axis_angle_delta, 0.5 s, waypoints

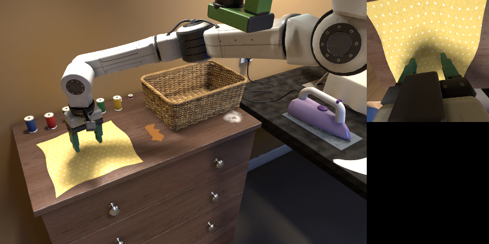R 828 377 41, 10 1 -99, 14 -99 0, 64. Camera 72 517 608, 69 -45 -56, -53 -85 2

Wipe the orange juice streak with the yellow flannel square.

position: 0.2 0.0 -2.8; rotation: 0.47 -0.88 0.07 0.1
